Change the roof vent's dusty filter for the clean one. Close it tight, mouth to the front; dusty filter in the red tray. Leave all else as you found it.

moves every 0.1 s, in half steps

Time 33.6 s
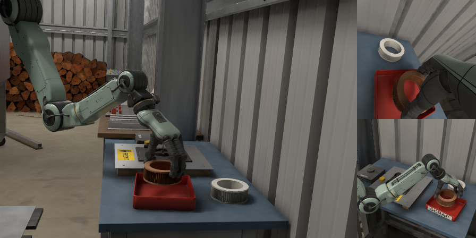C511 R495588517500600501579501439108t519493649i527620651m505619650r484617646e402565572

R500566506
R501542504t500511502i500493501m501496500
R500520503t500504501i500498501m500499500
R500506503t500499500i500501500m500501500
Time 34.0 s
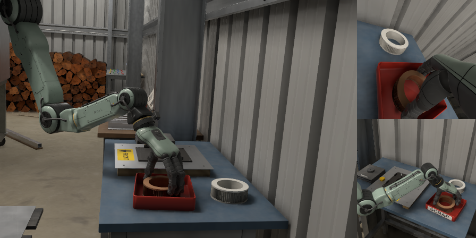C511 R495598517500600500578500437108t519492649i527620650m505619650r484617646e399567574

Rr500501500
Rt500499500m500501500r500502500
Ri499500500m500501500r500502500
Rt500498500i500501500m500503500r500503500
Rr500503500
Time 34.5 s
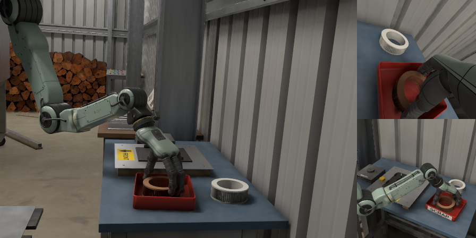C511 R495598517500600500578500437113t519490648i526622650m505621650r484619646e399567575

hold
R500496500
R500476500
R500452500500498500500
